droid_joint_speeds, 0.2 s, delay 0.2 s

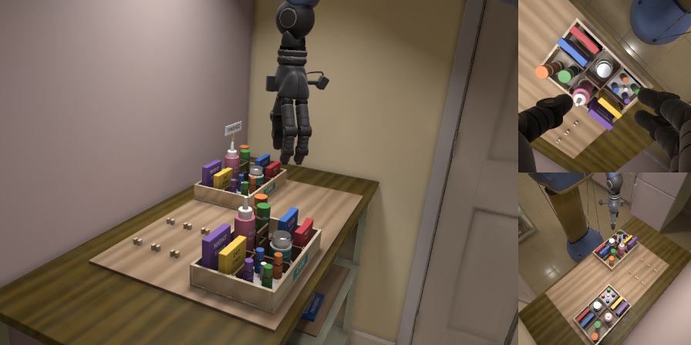R joints 116 32 -115 122 -70 13 48, 637 -113 324, 0 1 -100, -63 77 0, 79, tips 0 -51 176, 15 50 178, -15 50 178. Torso joints 855. Base. Camera 330 689 568, 39 -86 -34, -90 -43 5

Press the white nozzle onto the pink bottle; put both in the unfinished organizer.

[0.00, 0.00, 0.01, 0.01, 0.00, 0.01, 0.01, 0.48, 0.000, 0.000, 0.000, 0.000, 0.000, 0.000, 0.000, 0.000, 0.000, 0.000, 0.000, 0.000, 0.00]
